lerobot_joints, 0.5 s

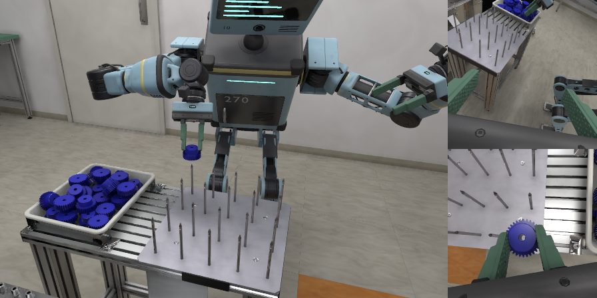R joints 126 43 -76 127 -118 93 74, 544 -154 162, 53 5 -85, 10 -99 1, 34. L joints 88 61 -6 94 -53 102 -40, 491 356 307, 6 -87 -50, -99 -12 8, 110. Torso joints 185. Base. Camera 1338 -5 555, -89 -7 -44, -9 100 3
{"right_j1.pos": 125.6, "right_j2.pos": 43.4, "right_j3.pos": -76.0, "right_j4.pos": 126.8, "right_j5.pos": -117.7, "right_j6.pos": 92.9, "right_j7.pos": 73.5, "right_grip.pos": 31, "left_j1.pos": 88.0, "left_j2.pos": 61.0, "left_j3.pos": -5.7, "left_j4.pos": 93.5, "left_j5.pos": -53.0, "left_j6.pos": 102.4, "left_j7.pos": -40.3, "left_grip.pos": 100, "t1.pos": 184.8, "forward.pos": 0.0, "left.pos": 0.0, "turn_left.pos": 0.0}

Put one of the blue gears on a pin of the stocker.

{"right_j1.pos": 122.6, "right_j2.pos": 44.2, "right_j3.pos": -77.2, "right_j4.pos": 127.3, "right_j5.pos": -121.0, "right_j6.pos": 90.4, "right_j7.pos": 73.5, "right_grip.pos": 0, "left_j1.pos": 88.0, "left_j2.pos": 61.0, "left_j3.pos": -5.7, "left_j4.pos": 93.5, "left_j5.pos": -53.0, "left_j6.pos": 102.4, "left_j7.pos": -40.3, "left_grip.pos": 100, "t1.pos": 184.8, "forward.pos": 0.0, "left.pos": 0.0, "turn_left.pos": 0.0}
